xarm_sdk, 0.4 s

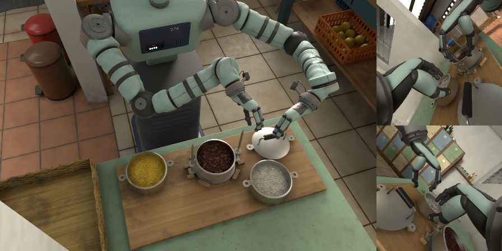R 539 191 957, 47 11 -87, 85 21 49, 34, tips 12 16 105, 18 62 106, 3 62 105. L 587 258 952, 23 -44 -87, -41 77 -49, 34, tips 13 -16 105, 18 -63 106, 4 -62 106. Base. Camera 1018 -171 1752, -55 16 -82, 28 96 0
right.set_servo_cartesian([539.2, 190.7, 956.9, 150.9, 0.2, 103.6])
right.set_gripper_position(354)
right.move_thumb(12.3, 16.1, 105.0)
right.move_index(18.0, 62.0, 105.6)
right.move_middle(3.1, 62.4, 105.2)
left.set_servo_cartesian([587.2, 258.2, 951.5, -150.4, -0.3, -152.1])
left.set_gripper_position(354)
left.move_thumb(12.8, -16.4, 104.7)
left.move_index(17.5, -62.6, 105.6)
left.move_middle(3.9, -62.5, 105.6)
base.move(0.0, 0.0, 0.0)

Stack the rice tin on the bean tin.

right.set_servo_cartesian([625.3, 183.0, 932.6, 151.1, -0.1, 97.6])
right.set_gripper_position(352)
right.move_thumb(12.2, 16.2, 105.0)
right.move_index(18.8, 62.2, 105.0)
right.move_middle(2.7, 62.3, 105.4)
left.set_servo_cartesian([663.0, 248.4, 931.9, -150.8, -0.2, -152.9])
left.set_gripper_position(351)
left.move_thumb(12.8, -16.8, 104.5)
left.move_index(17.0, -62.2, 105.7)
left.move_middle(4.6, -62.9, 105.5)
